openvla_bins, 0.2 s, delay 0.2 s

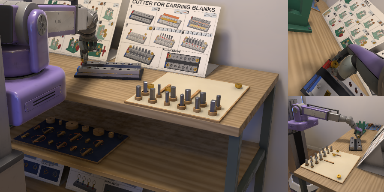R -248 -153 1944, -2 92 39, -13 -38 91, 19, tips 12 30 121, 24 64 123, 6 63 123, -8 30 70, -18 31 63. Base. Camera 626, 1 -93 -37

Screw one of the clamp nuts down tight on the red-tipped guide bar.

128 128 128 127 195 155 8 128 129 128 128 127 127 128 126 127 128 128 127 128 128 127 128 128 128
